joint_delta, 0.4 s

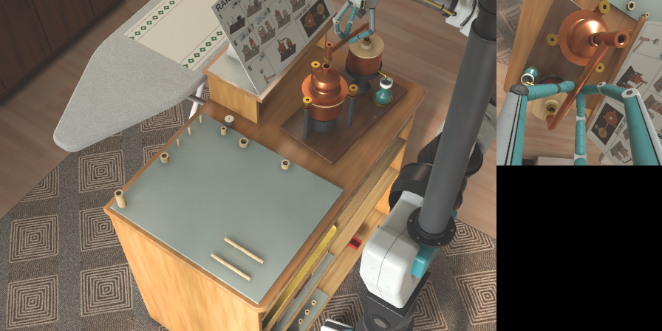R joints 112 89 -91 108 95 -96 26, 471 -558 304, 19 6 -98, 97 -13 19, 7, tips 0 -15 198, 4 6 197, -4 6 196. Torso joints 378. Base. Camera -146 678 1615, 37 -45 -81, -81 -58 -4

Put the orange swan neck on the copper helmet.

R498500499502499503501499t500520493i485488492m515489492 B500500500
